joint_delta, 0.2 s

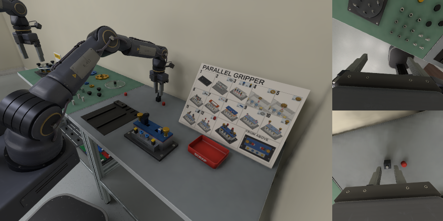R joints -5 66 -47 43 23 75 7, 650 -328 59, 0 0 -100, -46 -89 0, 34. L joints -1 12 -3 94 -20 74 3, 434 297 230, 0 0 -100, 0 -100 0, 110. Torso joints 527. Base. Camera -172 -666 494, 80 28 -53, 35 -94 4

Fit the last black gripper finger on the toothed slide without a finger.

R508519509511503468497500 B500500500
